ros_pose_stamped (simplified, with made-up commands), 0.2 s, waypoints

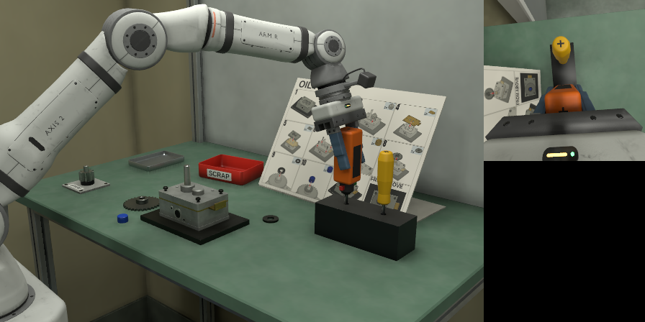R 694 -286 163, 3 -34 -94, -100 -8 0, 42. Camera -182 -963 491, 63 72 -29, 75 -66 -2
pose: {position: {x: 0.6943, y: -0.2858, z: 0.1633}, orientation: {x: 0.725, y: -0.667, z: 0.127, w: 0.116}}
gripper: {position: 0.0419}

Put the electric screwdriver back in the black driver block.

pose: {position: {x: 0.6945, y: -0.2859, z: 0.1631}, orientation: {x: 0.725, y: -0.667, z: 0.123, w: 0.116}}
gripper: {position: 0.0739}
